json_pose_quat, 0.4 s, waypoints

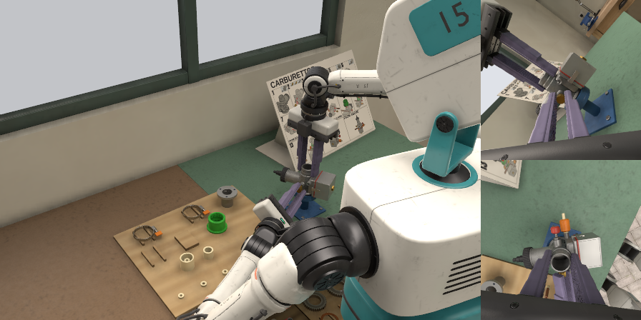R 545 -25 141, 0 0 -100, -91 -42 0, 34. L 511 19 100, 67 -74 0, -51 -46 -73, 15. Base. Camera -437 557 914, 78 -30 -55, -36 -93 1
{"right": {"position": [0.545, -0.025, 0.141], "rotation": [0.000, -0.841, 0.540, -0.002], "gripper": 0.034}, "left": {"position": [0.511, 0.019, 0.100], "rotation": [0.007, 0.477, -0.521, 0.708], "gripper": 0.015}, "base": [0.000, 0.000, 0.000]}

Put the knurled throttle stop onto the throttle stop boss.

{"right": {"position": [0.544, -0.024, 0.142], "rotation": [0.002, -0.843, 0.537, -0.001], "gripper": 0.000}, "left": {"position": [0.512, 0.018, 0.100], "rotation": [-0.294, 0.209, -0.674, 0.645], "gripper": 0.000}}
